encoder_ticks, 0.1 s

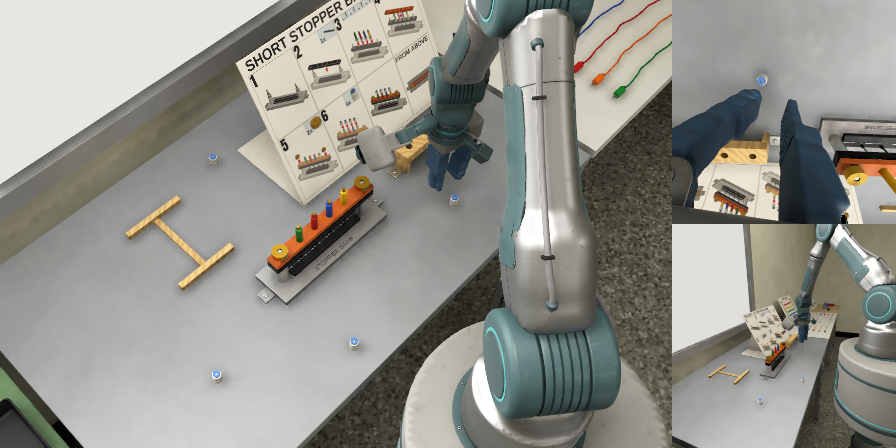R joints 33 41 115 1 24 -27, 438 -267 88, 1 0 -100, 14 99 1, 27. Torso joints 276. Camera -98 416 1187, 43 -36 -82, -64 -77 0
2429,2510,3360,2061,2318,1745,27,276

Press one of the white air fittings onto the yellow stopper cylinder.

2463,2541,3356,2048,2293,1597,27,276
